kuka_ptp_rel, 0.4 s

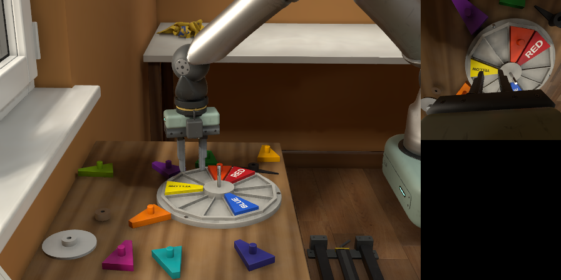R joints -31 44 -38 101 35 48 53, 568 28 74, 0 0 -100, -98 -22 0, 32. Torso joints 495. Base. Camera 500 1226 603, 2 -93 -37, -100 -3 0

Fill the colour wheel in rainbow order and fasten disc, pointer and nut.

PTP_REL {A1 1.06, A2 6.87, A3 7.52, A4 -16.47, A5 -6.02, A6 5.41, A7 -12.81}
